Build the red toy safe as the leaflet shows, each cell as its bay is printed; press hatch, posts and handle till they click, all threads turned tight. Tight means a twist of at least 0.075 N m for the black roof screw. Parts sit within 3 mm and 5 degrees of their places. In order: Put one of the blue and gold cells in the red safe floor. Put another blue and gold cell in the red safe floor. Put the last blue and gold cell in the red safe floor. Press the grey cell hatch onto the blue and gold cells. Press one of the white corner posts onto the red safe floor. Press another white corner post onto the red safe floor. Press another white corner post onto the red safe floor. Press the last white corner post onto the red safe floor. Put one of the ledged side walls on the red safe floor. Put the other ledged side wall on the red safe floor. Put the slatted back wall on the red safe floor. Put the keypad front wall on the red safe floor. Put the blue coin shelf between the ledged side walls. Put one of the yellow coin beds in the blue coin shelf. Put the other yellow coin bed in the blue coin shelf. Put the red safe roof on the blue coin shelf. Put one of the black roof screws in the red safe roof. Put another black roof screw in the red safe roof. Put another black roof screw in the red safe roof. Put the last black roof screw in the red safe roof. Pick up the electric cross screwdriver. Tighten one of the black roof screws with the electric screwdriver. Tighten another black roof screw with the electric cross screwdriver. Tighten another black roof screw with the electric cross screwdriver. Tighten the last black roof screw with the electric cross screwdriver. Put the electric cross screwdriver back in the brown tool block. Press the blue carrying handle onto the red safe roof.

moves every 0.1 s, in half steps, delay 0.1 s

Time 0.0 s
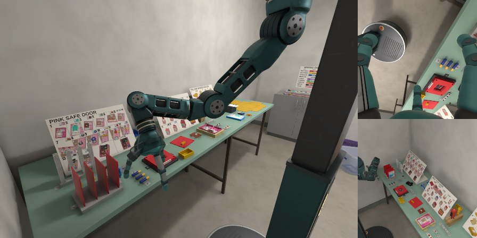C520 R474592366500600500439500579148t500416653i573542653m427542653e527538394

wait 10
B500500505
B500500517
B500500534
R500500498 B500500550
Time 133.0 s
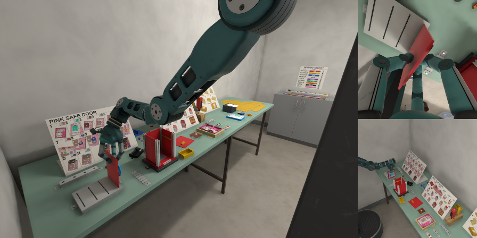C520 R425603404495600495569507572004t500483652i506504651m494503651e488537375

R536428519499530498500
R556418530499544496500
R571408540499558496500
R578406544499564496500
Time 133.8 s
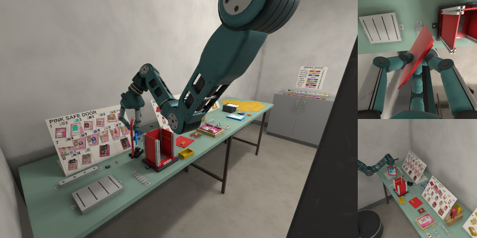C520 R448571417496600498598505518004t500483652i506504651m494503651e502545375

R598448561499578496500
R603472566499578496500
R599488566499574494500
R580502553499558494500
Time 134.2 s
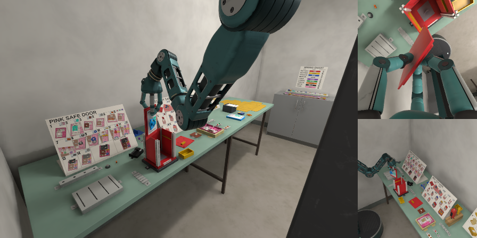C520 R467557429497600499593502464004t500483652i506504651m494503651e509544379

R555508538501540496500
R528516519501520496500
R509516506
R500510500
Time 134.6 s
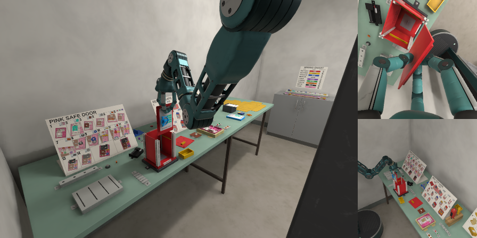C520 R483559439499600499573500431004t500483652i506504651m494503651e513544381

hold
hold
R501504496506500501500
R501508494509500504500
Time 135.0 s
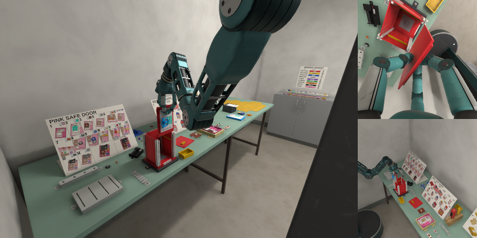C520 R483560439500600499573499431004t500483652i506504651m494503651e513545380

R501510494
R502510499
R502512499
R500512500
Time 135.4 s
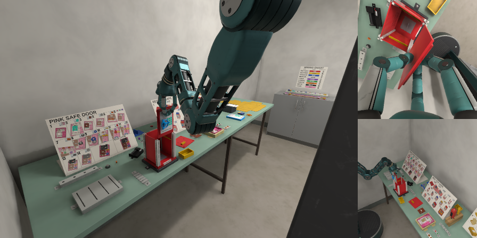C520 R483562438498600503573504431004t500483652i506504651m494503651e514547377

R500514500
R500516500
R500512500
hold
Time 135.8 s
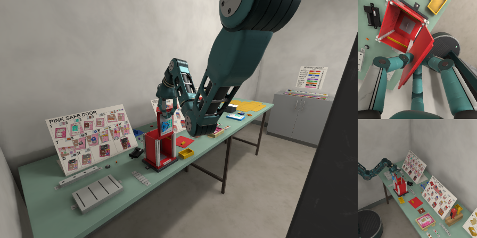C520 R483565438498600503573503431004t500483652i506504651m494503651e515548375

hold
hold
R500520498
R500542498
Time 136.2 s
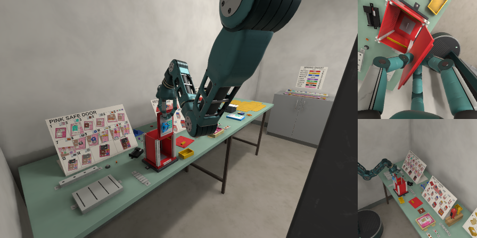C520 R483566439498600503573504431004t500483652i506504651m494503651e515548375

R500560498
R500568500
R500572500
R500572500502500500500
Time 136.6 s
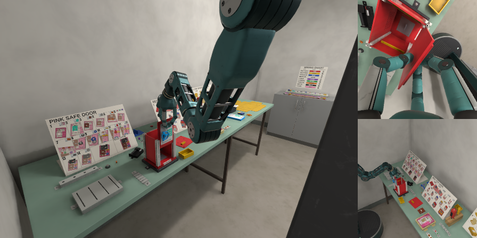C520 R483579438498600503573503431004t500483652i506504651m494503651e517551370

R500574500
R500572500
R500558498
R500544500
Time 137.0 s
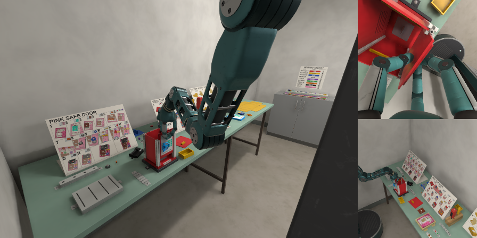C520 R483595439498600503573503431004t500483652i506504651m494503651e519554365

R498532500
R500522500t500510496i490494494m511494493
R500510498t500503499i497498498m504498498
R500500500t500499500i501500500m499500500
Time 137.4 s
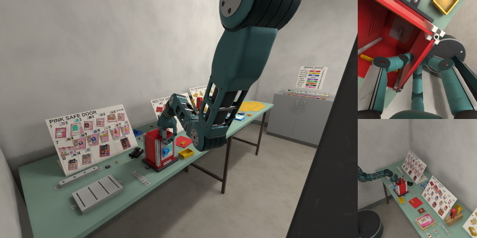C520 R483601439498600504573504431004t500483652i506504651m494504651e519554363

Ri501501500m499501500
Rt500499500i502501500m498501500
Rt500498499
Rt500495499i506504500m494504500
Ri509505501m489506500
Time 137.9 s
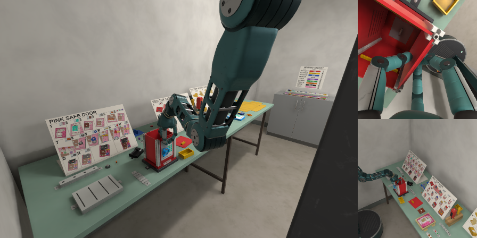C520 R483601438498600504573504431010t500480652i509505651m492505652e519554363

Rt500498500m491505500
Rt500501501m495503501
R500492500t500503501
R500478500
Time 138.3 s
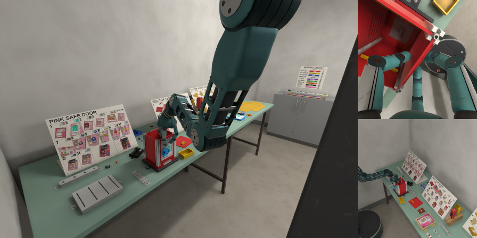C520 R483601438498600504573504431025t500477652i517510652m483510652e519554363

R500462500t500502500
R500450498
R505440489
R512436474498496500500
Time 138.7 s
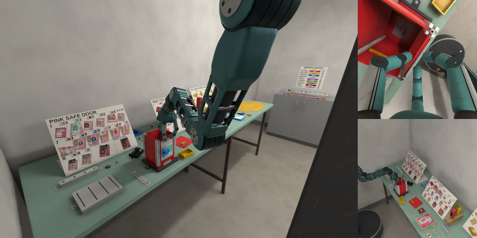C520 R483592438498600504573504431024t500480653i517510652m483510653e519554364

R521428458498492500500
R529416441499490498500
R533410432499490498500
R534412430496488499500
